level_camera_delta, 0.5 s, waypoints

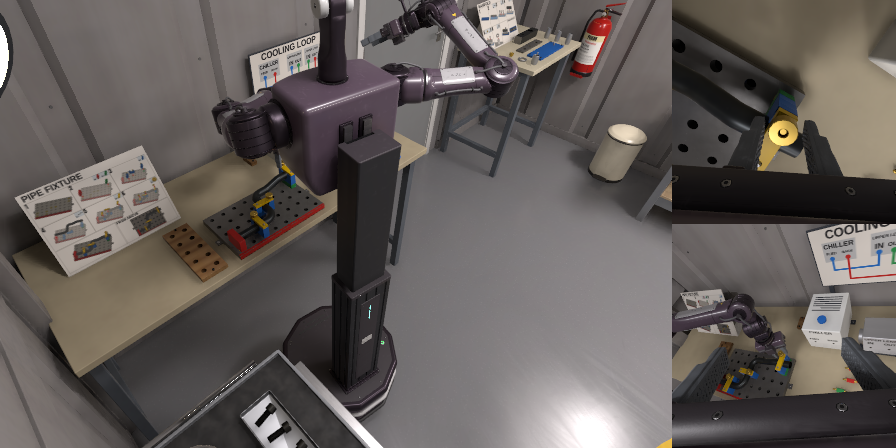R 120 559 1464, -85 50 16, 36 33 87, 110. L -217 1009 1387, 0 100 0, 37 0 93, 36. Base. Camera 1126, 0 70 71, 100 0 0

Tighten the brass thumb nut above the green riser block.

R500500500 L500500500500376500500 B500500500
